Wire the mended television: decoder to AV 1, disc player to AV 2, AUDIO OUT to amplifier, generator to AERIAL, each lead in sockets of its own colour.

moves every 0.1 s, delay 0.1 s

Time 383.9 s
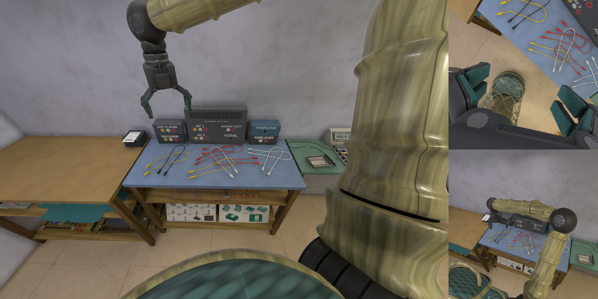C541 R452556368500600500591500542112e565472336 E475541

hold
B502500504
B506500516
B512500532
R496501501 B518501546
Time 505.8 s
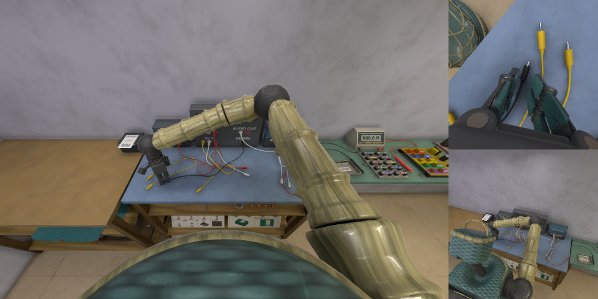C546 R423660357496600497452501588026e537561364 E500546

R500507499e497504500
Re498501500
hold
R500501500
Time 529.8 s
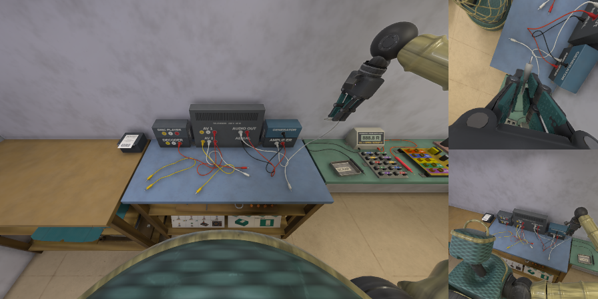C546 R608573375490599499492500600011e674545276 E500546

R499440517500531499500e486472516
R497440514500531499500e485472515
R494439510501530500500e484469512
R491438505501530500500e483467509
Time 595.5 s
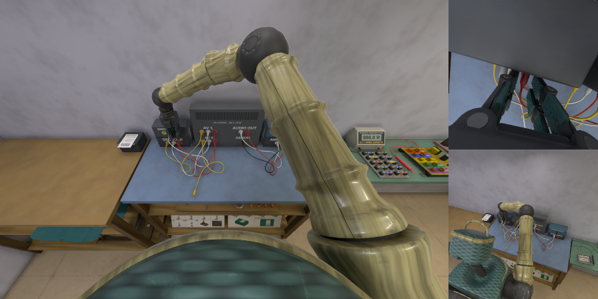C546 R429633412500600506600500500026e521523352 E500546

R507484480500480500500e521486499
R511492472499469500500e529492503
R514498470499463500500e532495504
R514502469499461500500e532499505
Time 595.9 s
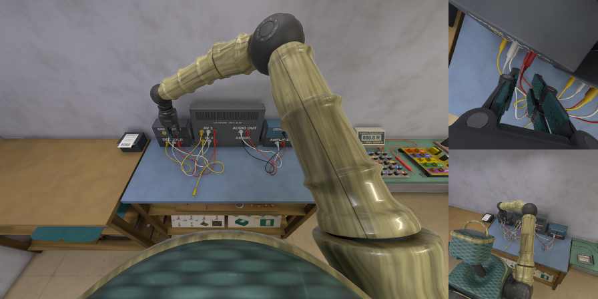C546 R433627402498600506594500534026e532516351 E500546

R514503468499460500500e530501505
R514503468499460500500e529503505
R514504468499460500500e528505505
R514506468499460499500e526508506
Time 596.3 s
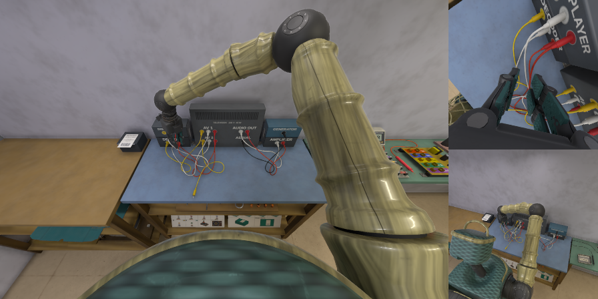C546 R438628390495600504564500576026e542516353 E500546

R514509468499460499500e524511506
R514512468499460500500e523513506
R514512468499460500500e521513506
R515513469500460499500e519513506
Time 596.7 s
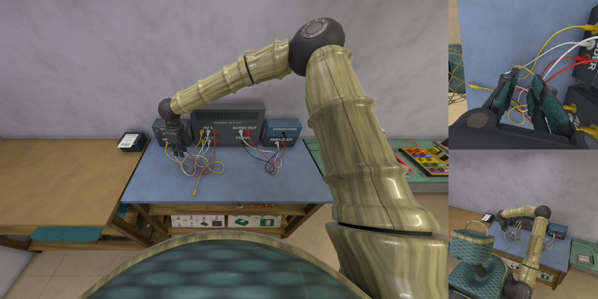C546 R445632375494600500503500600026e555521356 E500546

R514515469500461499500e516513505
R514516468499460500500e515515505
R514517468499460500500e513516505
R515518469500461500500e511515505
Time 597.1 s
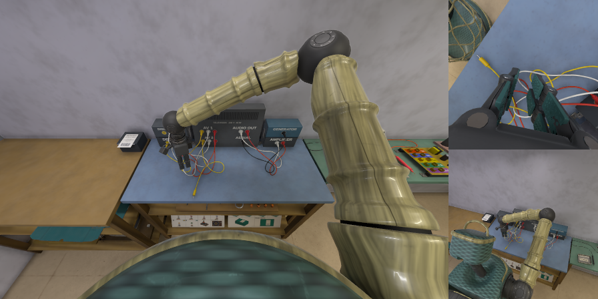C546 R451639361496600497446500584026e561527358 E500546

R514519468500461499500e508515505
R513518469500461499500e505513504
R513516471500463500500e505512503
R512513476499469500500e505510503
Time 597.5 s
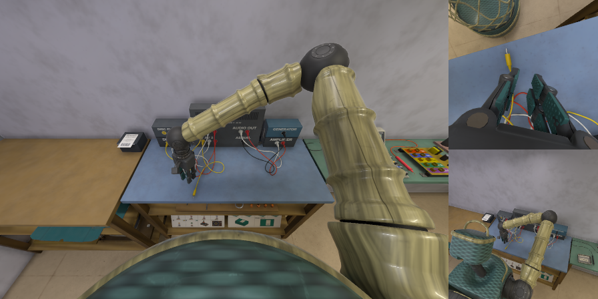C546 R457646348499600496409500540026e564533359 E500546

R508510483499479500500e502507502
R504506490500487500500e500504501
hold
hold
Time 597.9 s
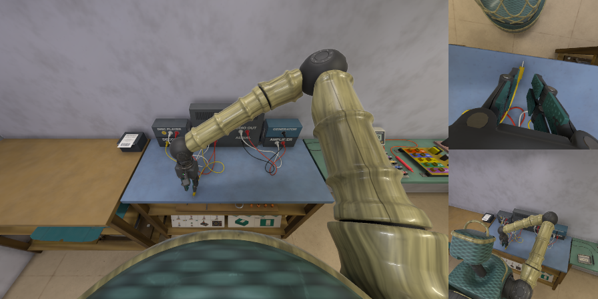C546 R460650342499600496401500514026e565535360 E500546

R500500500
hold
R501504502
R504512506
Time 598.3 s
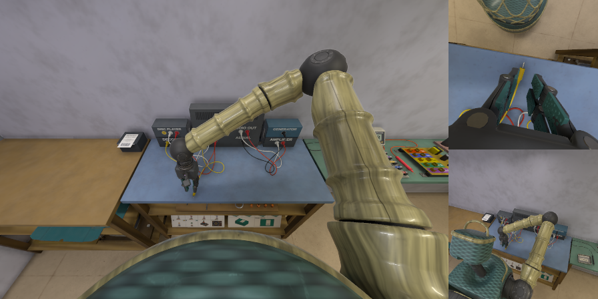C546 R460650342500600496401500513026e565535360 E500546

R506518508500499500500
R505520507e502515504
R503518504
R501515501
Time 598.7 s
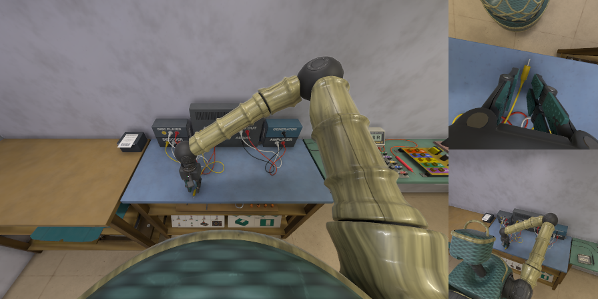C546 R462659345500600496401500512026e565541362 E500546

R500510499
hold
R500501500
hold
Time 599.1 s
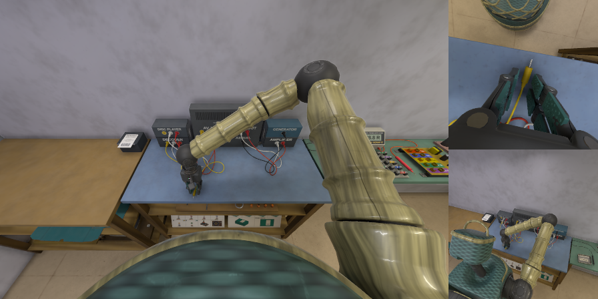C546 R462661345499600496401500512026e565542362 E500546

hold
R500501500500500500490
R500501500500500500490
R500501500499500499478
hold
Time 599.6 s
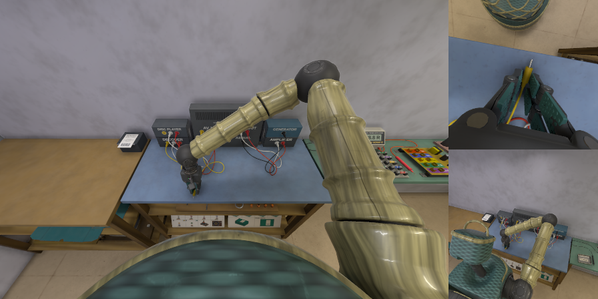C546 R463661345499600496401500512016e565542362 E500546

R499501500500500500500
hold
R500494500
R499483500500501500500e505491497
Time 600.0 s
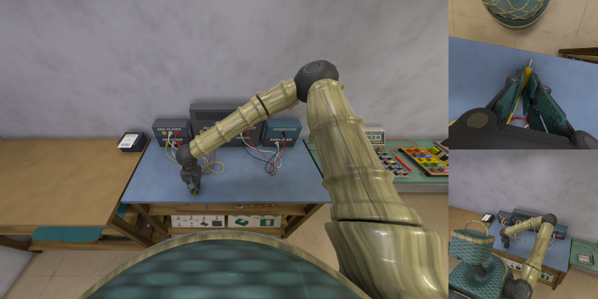C546 R463661345500600496401501512011e564541362 E500546

R495473504500508500500e505487496
R489469511500519500500e500482495
R483470517499528500500e494481495
R479476520499534500500e489484496
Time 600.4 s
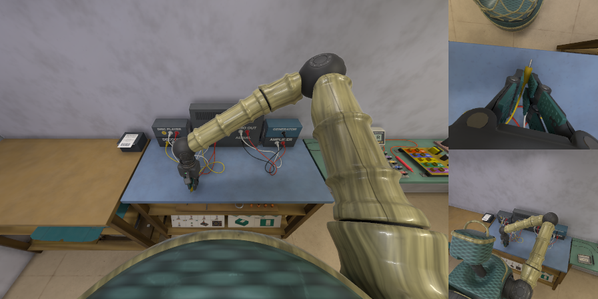C546 R459650348499600496405500531011e564534360 E500546

R478481522500537500500e486488497
R478484523501538500500e484489497
R478486522500539500500e482488497
R478486522500539500500e481487496
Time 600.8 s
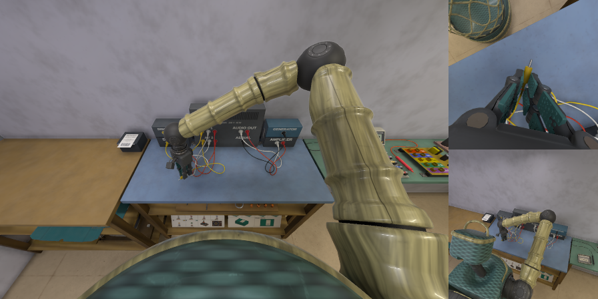C546 R451642356497600496430501571011e560530359 E500546

R478487522501538500500e479486495
R478488522501538500500e478487495
R478487522501538500500e477487494
R478488522500538500500e476487493
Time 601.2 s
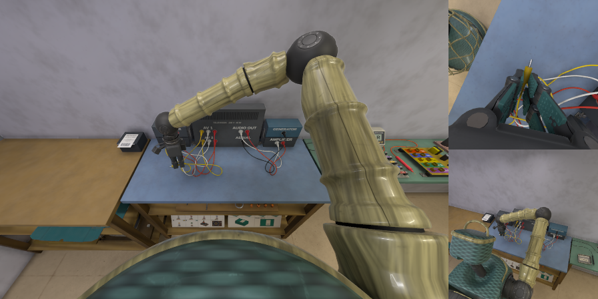C546 R441636367496600499487501599011e548523356 E500546

R478489522500538501500e475487493
R478487523501539501500e474487492
R478489522501539500500e473489492
R478490521501538500500e471491491
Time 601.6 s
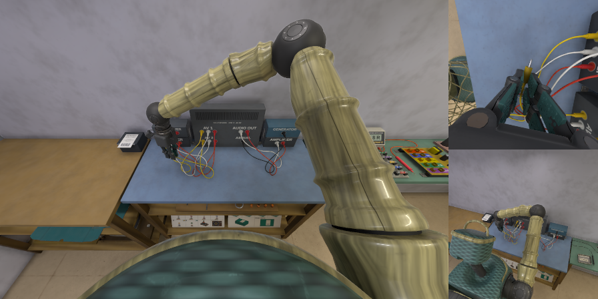C546 R431631377495600501543501590011e537519353 E500546

R478491522501538500500e470492491
R478493522501538500500e468495491
R478495523501539500500e467496490
R478496522501539500500e467499490
